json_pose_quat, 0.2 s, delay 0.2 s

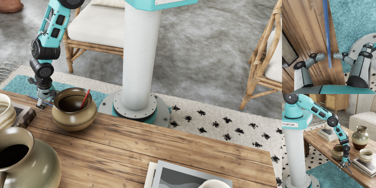R 511 35 383, 7 -10 -99, -83 -56 0, 17, tips 0 -16 106, 19 83 111, 0 16 108, -19 86 109. Camera 584 856 1158, -43 -60 -67, -85 53 8
{"arm": {"position": [0.511, 0.035, 0.383], "rotation": [0.026, 0.881, -0.469, 0.053], "gripper": 0.017, "thumb": [0.000, -0.016, 0.106], "index": [0.019, 0.083, 0.111], "middle": [0.000, 0.016, 0.108], "ring": [-0.019, 0.086, 0.109]}}

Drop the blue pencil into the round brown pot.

{"arm": {"position": [0.508, 0.035, 0.380], "rotation": [0.027, 0.881, -0.469, 0.052], "gripper": 0.005, "thumb": [0.000, -0.012, 0.105], "index": [0.019, 0.077, 0.115], "middle": [0.000, 0.009, 0.105], "ring": [-0.019, 0.081, 0.113]}}
